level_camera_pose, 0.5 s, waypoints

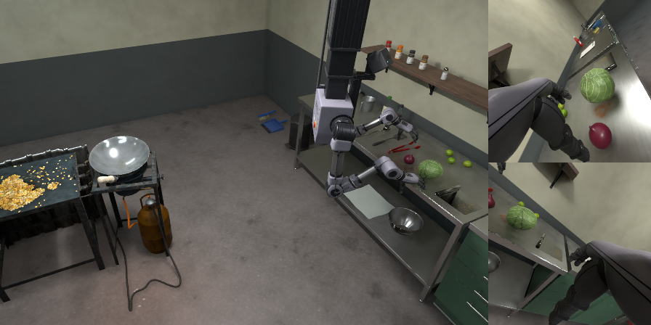R 944 1298 1526, 34 94 -2, 93 -33 17, 96, tips 15 -9 124, 26 102 125, 5 102 125, -16 102 122, -39 99 105. L 1115 1303 2041, 34 94 -1, -76 28 59, 93, tips 15 7 124, 25 -101 125, 5 -101 125, -16 -101 122, -39 -98 105. Base. Camera 1595, 0 59 80, 100 -1 0
R736825632534594498593467517096t500500500i500500500m500500500r500500500l500500500 L779826760534594499424528559093t500500500i500500500m500500500r500500500l500500500 B500500500

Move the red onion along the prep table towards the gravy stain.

Ri500499500l500501500 L779826761t500501500
